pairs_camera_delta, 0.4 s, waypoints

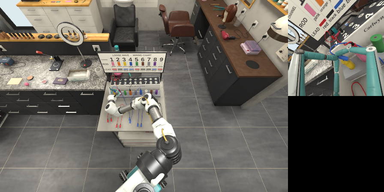R -318 -75 1274, -13 -63 77, 31 71 63, 1, tips 0 0 165, 13 -3 167, -5 5 165. Base. Head -42 57. Camera 2044, 0 -53 -85

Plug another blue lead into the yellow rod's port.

position x=+2 y=+8 z=+8 rotation rx=+0.1 ry=-0.5 rz=+0.4 grip=-1 thumb thumb_x=+0 thumb_y=+3 thumb_z=-1 index index_x=-11 index_y=+4 index_z=-3 middle middle_x=+4 middle_y=-5 middle_z=-1 | base forward=+0 left=+0 turn_left=+0.0 | head pan=+0.1 tilt=+0.0
